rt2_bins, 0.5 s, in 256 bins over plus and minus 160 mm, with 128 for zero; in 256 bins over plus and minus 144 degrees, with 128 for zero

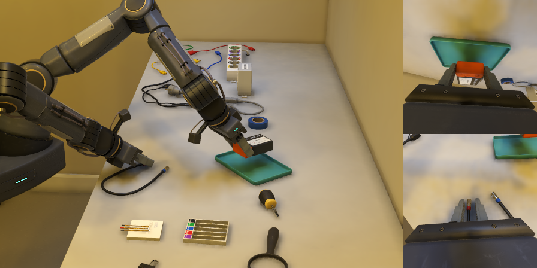R 309 369 17, 9 80 -59, 99 -11 0, 22. L 515 526 70, 13 57 -81, -97 22 0, 59. Camera 1526 -701 809, -63 67 -40, 73 69 0

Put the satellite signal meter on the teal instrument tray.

0 127 121 147 128 128 128 177 128 128 128 128 128 128 140
